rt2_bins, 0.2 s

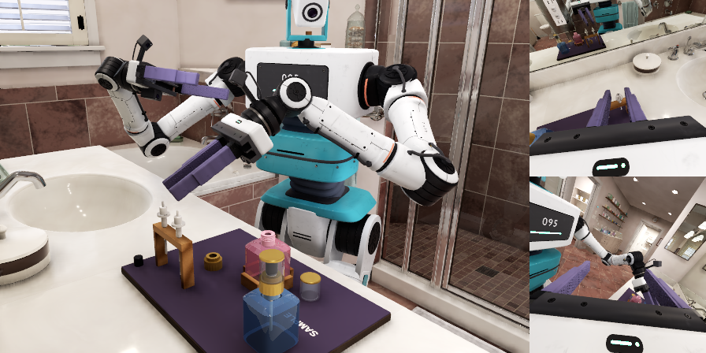R 389 -62 1193, -17 98 -7, 93 18 32, 128. L 619 52 1056, 73 -43 -53, -51 -86 0, 32. Base. Camera 1109 541 1295, -80 -51 -31, -54 84 1

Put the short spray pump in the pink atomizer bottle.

0 128 128 128 128 128 128 0 135 124 121 128 128 128 191 128 128 128
